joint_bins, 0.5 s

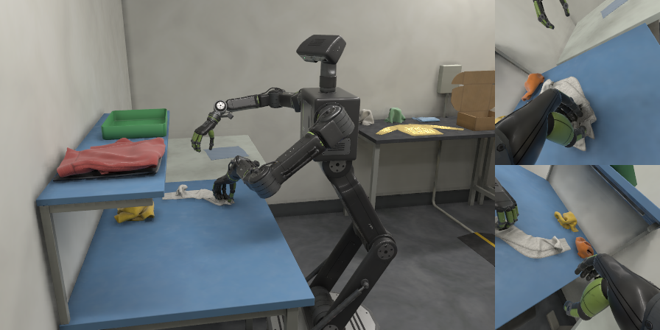R joints 71 74 -78 81 113 -49 -43, 521 -416 981, 7 5 -100, 77 63 8, 57, tips 15 11 124, 21 82 125, 4 83 125, -13 84 122, -28 86 109. L joints 55 15 -87 95 32 -51 37, 423 -106 839, 5 -6 -100, -61 79 -8, 16, tips 15 -31 124, 21 -62 125, 3 -62 125, -12 -63 122, -27 -65 109. Torso joints 476. Base. Camera 446 1651 1574, -6 -95 -31, -100 7 -1

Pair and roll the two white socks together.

128 128 128 129 128 128 128 150 128 128 128 128 128 128 128 128 128 128 128 128 128 128 128 129 126 128 127 129 128 128 0 128 122 128 128 136 128 128 135 127 128 134 128 128 135 128 128 128 128 128
